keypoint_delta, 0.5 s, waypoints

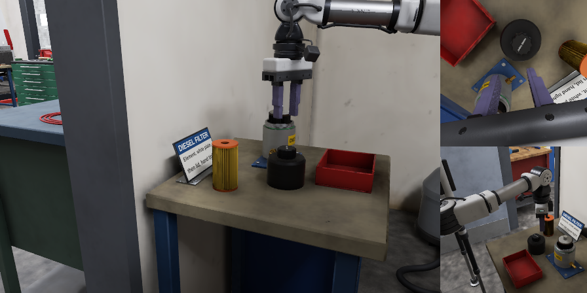R 150 164 793, 0 100 -1, -82 0 -58, 40. Base. Camera 324, 0 30 96, 100 1 0

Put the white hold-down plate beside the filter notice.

R506461608 B500500500
